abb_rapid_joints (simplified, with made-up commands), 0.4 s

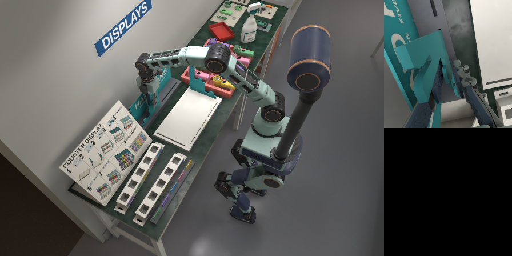R joints -18 43 -9 71 6 66 99, 621 129 115, 1 -1 -100, -100 0 -1, 22. Torso joints 291. Base. Camera -27 914 1266, 27 -52 -81, -89 -46 0
MoveAbsJ [-17.9,43.0,-9.1,71.4,6.3,65.6,98.6], v10, fine, tool0;
g_MoveTo 22.0;
Set_torso [291.5];
Set_base [0.0,0.0,0.0];

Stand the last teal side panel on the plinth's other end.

MoveAbsJ [-17.9,43.2,-9.1,71.8,6.4,64.9,98.6], v20, fine, tool0;
